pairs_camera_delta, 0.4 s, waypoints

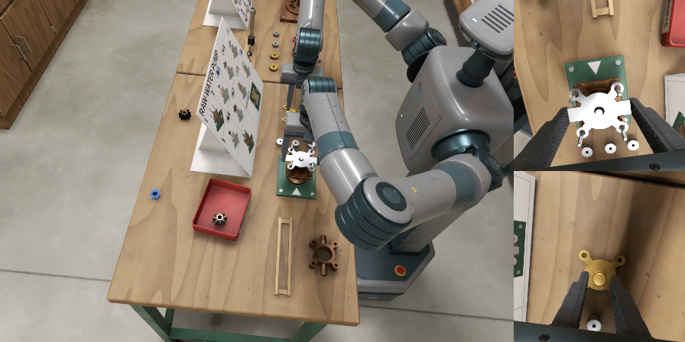R 132 -223 1243, -6 55 83, 99 10 0, 33. L 130 -38 1046, -5 55 83, -100 -10 0, 91. Base. Camera 944, 6 -55 -83

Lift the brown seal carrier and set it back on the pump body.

R: position x=+4 y=-15 z=-101 grip=+36 | L: position x=+10 y=-32 z=-85 rotation rx=-0.1 ry=-0.2 rz=+0.1 grip=-10 | base forward=+0 left=+0 turn_left=+0.0
